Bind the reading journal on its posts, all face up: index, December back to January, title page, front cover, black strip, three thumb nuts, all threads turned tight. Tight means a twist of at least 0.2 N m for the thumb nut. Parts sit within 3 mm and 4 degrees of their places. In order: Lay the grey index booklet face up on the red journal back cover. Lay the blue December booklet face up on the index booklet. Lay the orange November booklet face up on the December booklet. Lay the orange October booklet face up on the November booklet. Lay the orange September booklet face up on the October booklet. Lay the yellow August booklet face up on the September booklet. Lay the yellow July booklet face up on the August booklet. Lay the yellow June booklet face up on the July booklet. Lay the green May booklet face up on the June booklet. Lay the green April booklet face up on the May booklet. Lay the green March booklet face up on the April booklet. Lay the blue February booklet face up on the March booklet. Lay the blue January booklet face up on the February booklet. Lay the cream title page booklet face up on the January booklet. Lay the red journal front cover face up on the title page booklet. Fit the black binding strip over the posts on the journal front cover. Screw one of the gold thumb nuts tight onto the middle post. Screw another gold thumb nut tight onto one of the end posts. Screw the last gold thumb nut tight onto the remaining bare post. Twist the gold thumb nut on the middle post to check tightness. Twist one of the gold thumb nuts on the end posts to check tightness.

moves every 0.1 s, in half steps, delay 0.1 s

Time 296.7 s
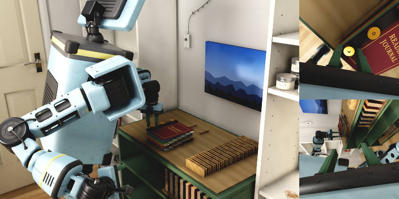C520 R475660493536531588515591462060e394611479 L498683642500600500599500490033e448610697

L500500500500392500500
L500500500500432500500
hold
hold
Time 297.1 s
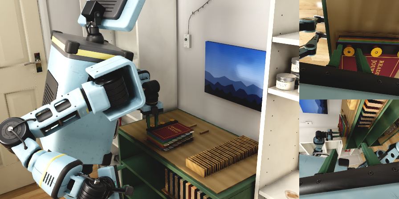C520 R475660493536531588515591462060e394611479 L498683642500600500591500541033e447613697

hold
L500500500500548500467e509486501
L500500500500594500500
L500498500500612500500
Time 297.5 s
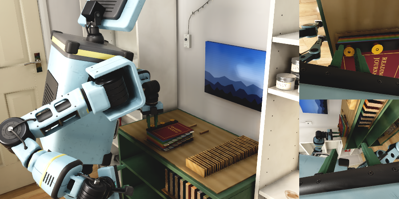C520 R475660493536531588515591462060e394611479 L498684643500600500600500508025e448611697

L499498498500614500500e511478501
L499498498500614500500
L499498498500614500500
L499498498500612500500e511476501
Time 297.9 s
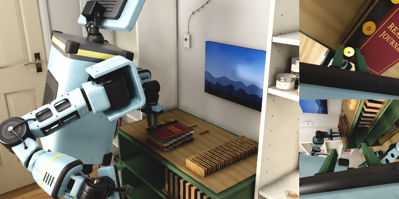C520 R475660493536531588515591462060e394611479 L498684643500600500571500429024e450607698

L499498498500614500500
L499498498500614500500
L500498500500612500500e511478501
L500498500500614500500
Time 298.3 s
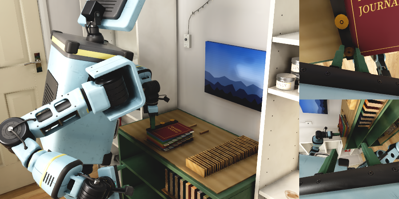C520 R475660493536531588515591462060e394611479 L498684642500600500494500400024e452602698

L500498500500614500500
L500498500500614500500e510478497
L500498500500614500500
L500498500500612500500
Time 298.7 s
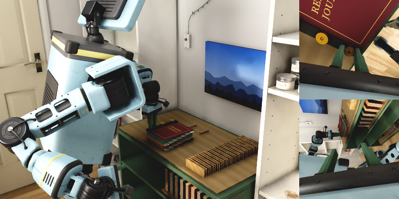C520 R475660493536531588515591462060e394611479 L498684642500600500420500440024e454598697

L501498502500612500500e512478498
L501498502500614500500
L501498502500614500500
L501498502502612499500e511476494
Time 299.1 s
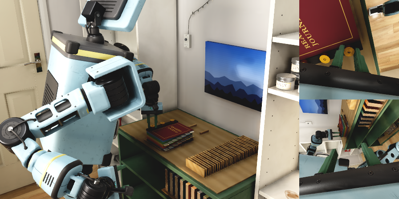C520 R475660493536531588515591462060e394611479 L498684642500600500405500530024e456594697

L503498501502614499500
L503498501500614500500
L503498501500614500500e511478494
L503498501500614500500
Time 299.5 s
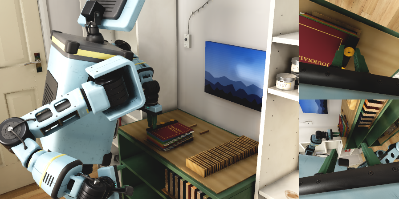C520 R475660493536531588515591462060e394611479 L498684642500600500460500592024e459589695

L503496501500614500500
L504496499502614499500e512478492
L504496499501614497500
L504496499499614498500
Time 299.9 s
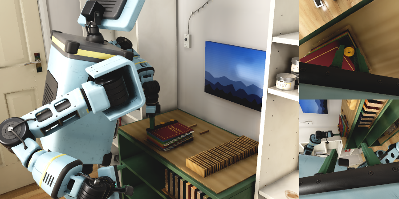C520 R475660493536531588515591462060e394611479 L498684643500600500534500594024e461585694

L504496499500606500500e512478492
L504496499500568500500
hold
hold
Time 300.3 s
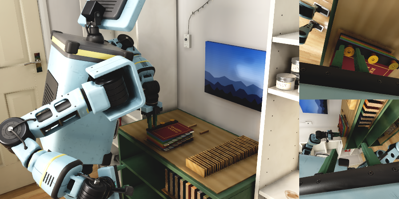C520 R475660493536531588515591462060e394611479 L498684643499600500575500566024e463583693

hold
L503498497499472498510
L501498497499440498509
L502500499500412500500
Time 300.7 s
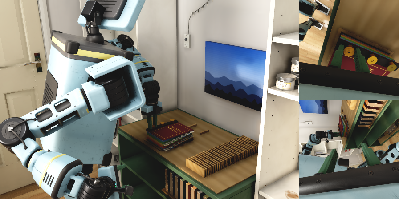C520 R475660493536531588515591462060e394611479 L498683642500600500560500580033e462584693

L498502501500392500500e490516507
L500500500500384500500
L500500500500384500500
L500502500500382500500e488520508
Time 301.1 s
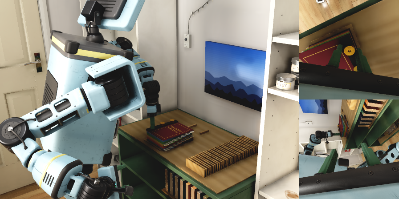C520 R475660493536531588515591462060e394611479 L498684642500600500481500598033e460588695

L500500500499384498500
L500500500499384498500
L498500501500382500500e489518506
L500500500500382500500
